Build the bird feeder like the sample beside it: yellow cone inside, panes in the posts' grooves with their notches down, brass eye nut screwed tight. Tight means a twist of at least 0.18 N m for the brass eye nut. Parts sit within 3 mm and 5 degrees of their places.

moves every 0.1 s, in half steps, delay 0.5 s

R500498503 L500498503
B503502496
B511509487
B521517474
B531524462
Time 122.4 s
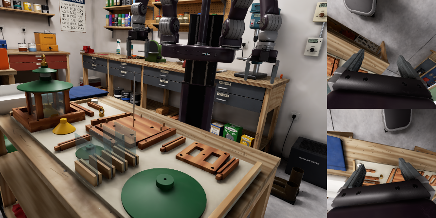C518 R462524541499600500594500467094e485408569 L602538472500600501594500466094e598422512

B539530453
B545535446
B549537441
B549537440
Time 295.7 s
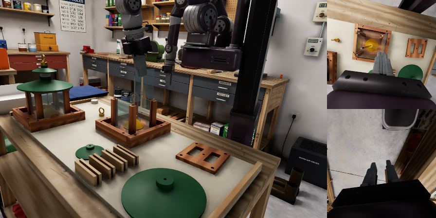C518 R508570586499600500475500403028e522445578 L481533436520595522575500434003e494415439

L503504503
L503508503
L501510501
L503510500
L503508500
L503508500
L503508500
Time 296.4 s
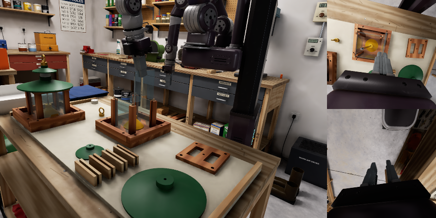C518 R508570586499600500475500403028e522445578 L481534436520595522575500434003e493416439

L503504500
hold
hold
L503510500
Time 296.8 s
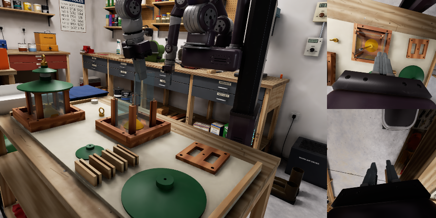C518 R508570586499600500475500403028e522445578 L481537436520595522576500434003e492417438

L503524500
L503538500
L501552501
L500558500
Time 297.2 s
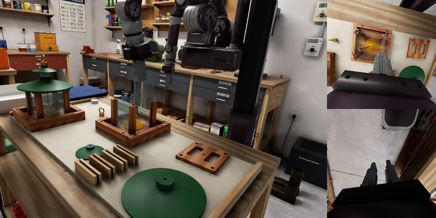C518 R508570586499600500475500403028e522445578 L481538436520595522575500434003e491418438

L503560500
L503560500
L503556500
L503544500
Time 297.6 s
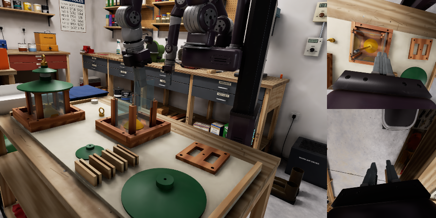C518 R508570586499600500475500403028e522445578 L481546437520595523575500434003e486424434

L503532500
L501518501
L501508501
L503502500
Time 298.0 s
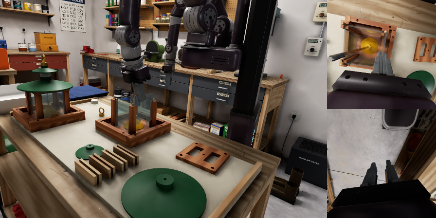C518 R508570586499600500475500403028e522445578 L481560437520595523575500434003e479436429

hold
L503498500
hold
L503498500500500500512
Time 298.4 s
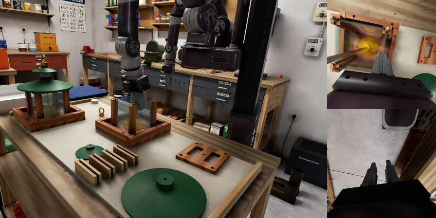C518 R508570586499600500475500403028e522445578 L481565437520595522575500434003e477441428

hold
hold
hold
hold
hold
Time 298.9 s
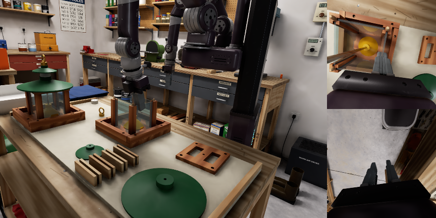C518 R508570586499600500475500403028e522445578 L481565437520595522575500434003e477441428

hold
R508498512 L501486501
R516498526 L501470501
R529498549 L501454501499500501500
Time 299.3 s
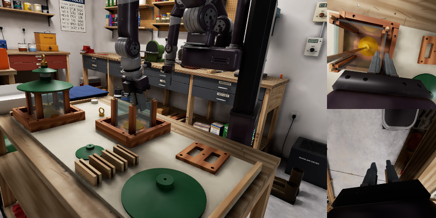C518 R508570586499600500475500403028e522445578 L481565436520595523576500434015e477441428

R539498570 L497444503
R543500577 L474436505496500504500
R541500574501500499500 L447432508490500509500
R535500562 L422434512487500512500
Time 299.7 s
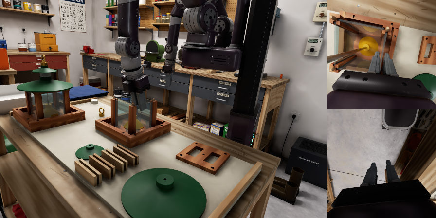C518 R508570588499600500475500403028e523445580 L481563436520595522575500434015e478438429

R528500548 L403438513484500515500
R518498532 L395440512482500516500
R512498519 L398442512484500515500
R507498507 L413448512488500514500
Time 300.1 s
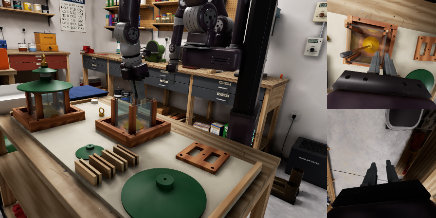C518 R516570602499600500475500403028e531446591 L476551437517597519576500435015e483426437

R504498502 L427454510491500511500
L442462507494500505500
L456470505497500503500
L471480504
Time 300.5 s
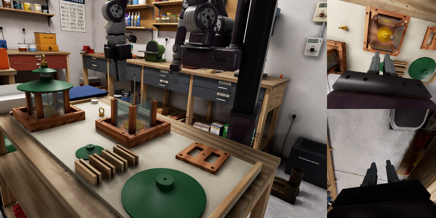C518 R521570611499600500476500403028e535447596 L455538440506600506576499434015e484419448

L486486502
L496492501
L500496500
hold
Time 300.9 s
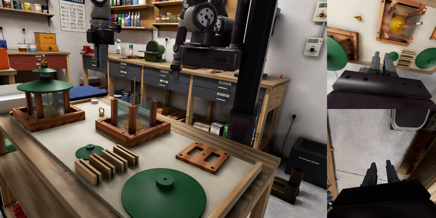C518 R522570612499600501475501403028e535446596 L440528442501600500576499434015e483418453

hold
hold
B499498506
B498496518
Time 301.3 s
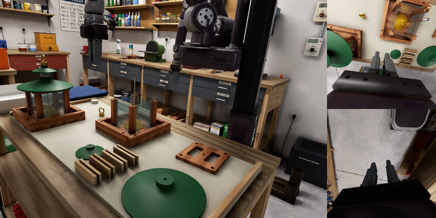C518 R522570612500600501475501403028e535446596 L436526443500600500576500434015e483418453

B496492531
B494489543
B493487553
B492485561
B491483568
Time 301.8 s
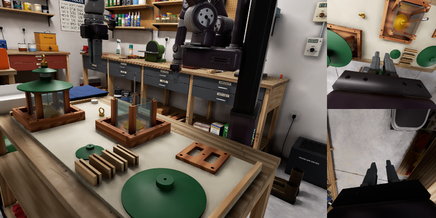C518 R519570611500600501478501402028e533446596 L438526440500600500577500436015e485418452

B491481573
B491481575
B491481575
B491482574
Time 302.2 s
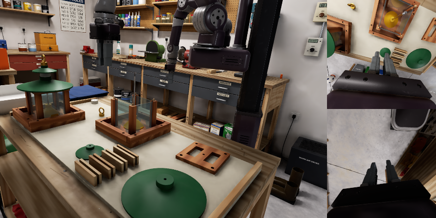C518 R508570607499600501493501400028e524446593 L454526425500600500586500449015e498417444

B491483568
B492485562
B493487553
B495489542
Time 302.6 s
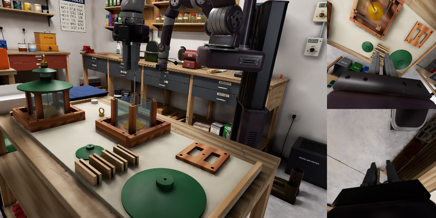C518 R492570597499600501516501401028e511446587 L481526407500600500595500470015e520418435

B496492531
B497496519
B499499508
B503501508
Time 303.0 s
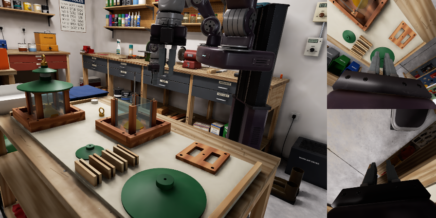C518 R482570586499600500534501406028e502447580 L506526398500600500599500488015e539418432

B506502519
B509503533
B513504544
B516505554
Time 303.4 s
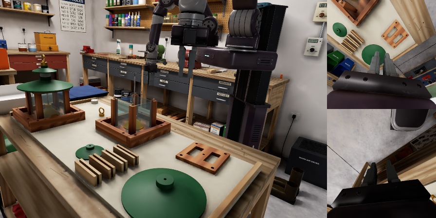C518 R478570582499600500540501408028e499447577 L515526396500600500600500495015e545418432

B518506562
B519507568
B521508573
B522508576
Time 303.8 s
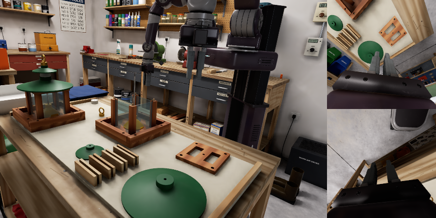C518 R470570570499600500549501413028e490447567 L523526388500600500600500504015e550418427

B521508576
B521508574
B520508569
B518507563
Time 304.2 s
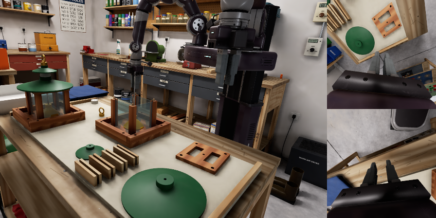C518 R456570545499600500563501422028e479447550 L541526376500600500598500521015e559418420

B515506555
B513504545
B510503534
B506502522
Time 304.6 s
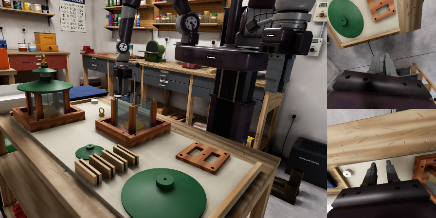C518 R445570506499600500580501441028e465446513 L569526363500600500589500545015e577418411

B502501510
hold
hold
hold
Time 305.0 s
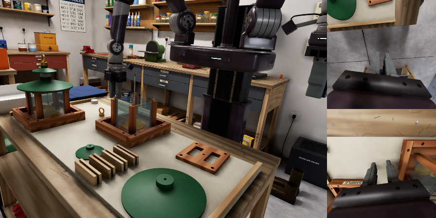C518 R443570484499600500588501453028e462446493 L587526360500600500582500557015e588417408

hold
L500500500
hold
hold
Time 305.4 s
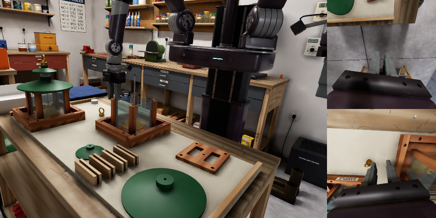C518 R443570481499600500589501454028e462446491 L589526360500600500581500559015e589417408

hold
L493506507500502500500
L482516513501506499529
L466530523503514497500
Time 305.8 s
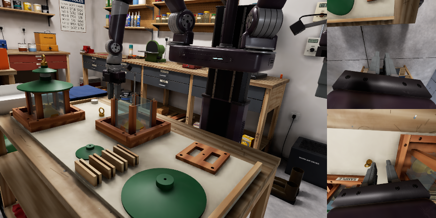C518 R443570481499600500589501454028e462446491 L589526360500600500581500559015e589418408

L450544532504524499500
L436560542509538498500
L424568550510550496500
L418572553513560496500
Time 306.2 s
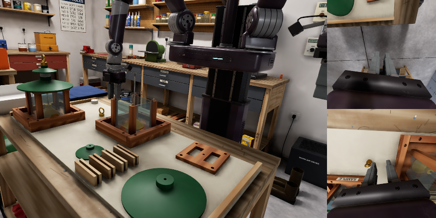C518 R443570481499600500589501454028e462446491 L587528361501600501582499557035e588418407

L417572552517566498500
L416572553518568499500
L417572554520566501500
L417572554520564504500
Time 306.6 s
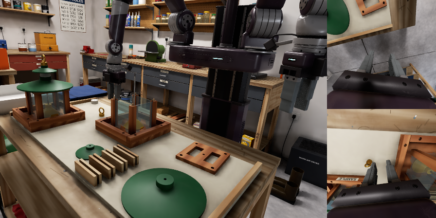C518 R443570481499600500589501454028e462446491 L573541370504600506594494533044e578424403

L418570553520560507500
L424568548517548506500
L434566544513536505500
L447562537508524503500
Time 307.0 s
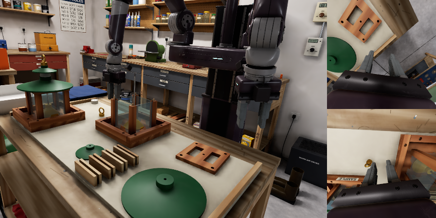C518 R443570481499600500589501454028e462446491 L555557381512598516598491482044e561437398

L462556529506512503500
L481548520
L495540515
L501528510
